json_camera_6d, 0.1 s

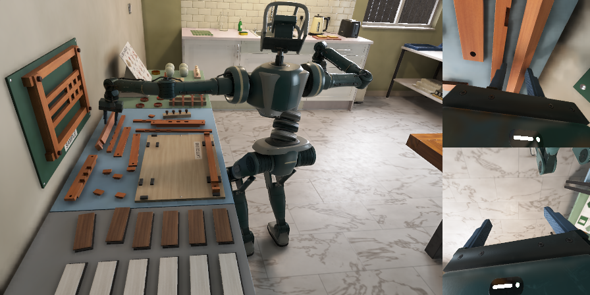R 567 -405 1789, -5 86 50, -94 13 -31, 110. L -578 -132 1515, -22 84 49, -97 -12 -22, 39. Base. Camera 712, 5 -86 -50
{"right": {"position": [0.567, -0.405, 1.789], "rotation": [0.330, 0.490, -0.807, -0.943, 0.129, -0.307], "gripper": 0.110}, "left": {"position": [-0.578, -0.132, 1.515], "rotation": [0.123, 0.526, -0.842, -0.968, -0.123, -0.218], "gripper": 0.039}, "base": [0.000, 0.000, 0.000]}

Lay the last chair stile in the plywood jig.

{"right": {"position": [0.567, -0.405, 1.789], "rotation": [0.330, 0.490, -0.807, -0.943, 0.129, -0.307], "gripper": 0.110}, "left": {"position": [-0.584, -0.129, 1.517], "rotation": [0.122, 0.530, -0.839, -0.964, -0.138, -0.227], "gripper": 0.039}, "base": [0.000, 0.000, 0.000]}
